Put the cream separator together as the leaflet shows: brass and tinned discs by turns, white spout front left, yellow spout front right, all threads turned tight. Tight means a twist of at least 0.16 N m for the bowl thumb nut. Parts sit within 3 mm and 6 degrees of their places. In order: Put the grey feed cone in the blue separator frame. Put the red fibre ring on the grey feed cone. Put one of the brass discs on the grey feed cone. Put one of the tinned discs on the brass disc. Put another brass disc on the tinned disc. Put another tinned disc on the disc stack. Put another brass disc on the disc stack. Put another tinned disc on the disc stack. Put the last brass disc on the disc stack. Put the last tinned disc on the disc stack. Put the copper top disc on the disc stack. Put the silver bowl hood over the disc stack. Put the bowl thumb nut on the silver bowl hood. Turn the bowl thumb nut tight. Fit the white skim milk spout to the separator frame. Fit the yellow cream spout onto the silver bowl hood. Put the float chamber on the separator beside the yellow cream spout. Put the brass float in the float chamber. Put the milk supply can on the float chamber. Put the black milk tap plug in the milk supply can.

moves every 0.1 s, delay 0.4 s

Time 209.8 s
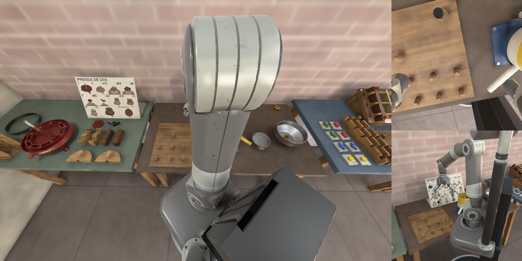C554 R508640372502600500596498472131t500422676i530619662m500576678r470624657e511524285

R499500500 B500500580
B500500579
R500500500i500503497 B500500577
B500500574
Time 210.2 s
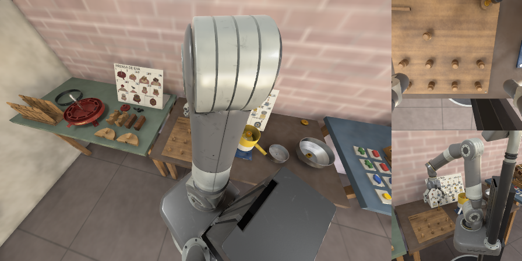C554 R508640372502600500596498472131t500422676i530618663m500576678r470624657e511524285

B500500569
B500500564
B500500558
B500500552
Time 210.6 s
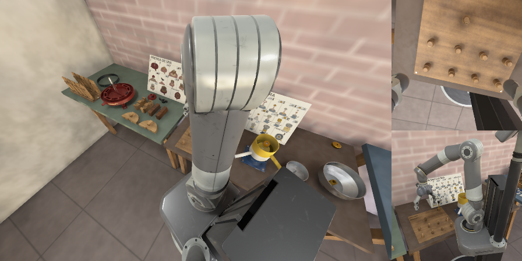C554 R507640372502600500596498472131t500422676i530624658m500576678r470624657e511524285

R501500500 B500500544
B500500535
B500500526
B500500517
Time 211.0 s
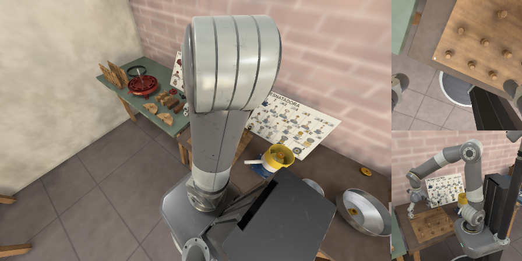C554 R507640372502600500596498472131t500422676i530624657m500576678r470624657e511524286

R501500500 B500500508
B496500501
B487500499
B475500499
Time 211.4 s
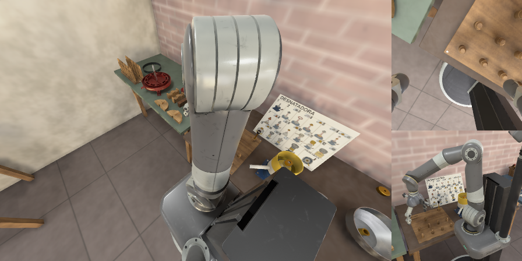C554 R508640372502600500596498472131t500422676i530624657m500576678r470624657e511524285

B464500500
B455500500
B448500500
B442500500
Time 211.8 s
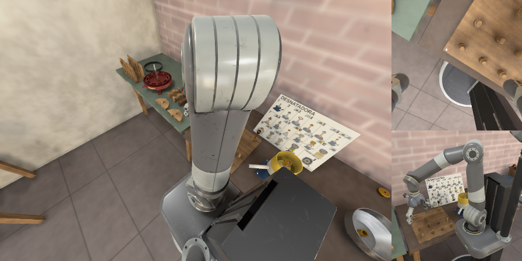C554 R508641372502600499596498472131t500422676i530624657m500576678r470624657e511524285

B438500500
B435500500
R500500500500501500500 B435500500
B437500500
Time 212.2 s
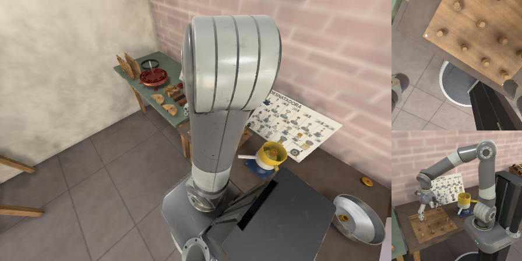C554 R508641372502600499596498472131t500422676i530624657m500576678r470624657e511524285

B440500500
B446500500
B453500500
B462500500
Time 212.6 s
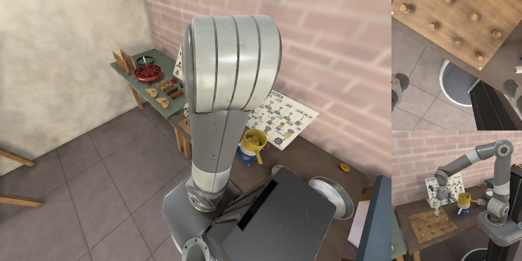C554 R508640372502600500596498471131t500422676i530624657m500576678r470624657e511524286

B472500500
B483500500
hold
B499500496
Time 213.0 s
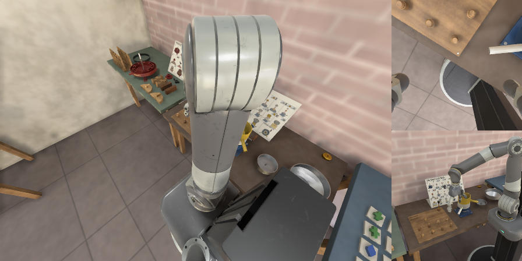C554 R508640372502600500596498471131t500422676i530624657m500576678r470624657e510524287

B500500490
B500500483
B500500476
B501500469
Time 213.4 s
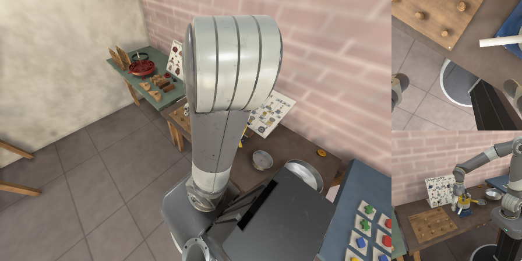C554 R508641372502600500596498471131t500422676i530624657m500576678r470624657e511524285

R501500500 B501500463
B500500457
B500500452
B500500447
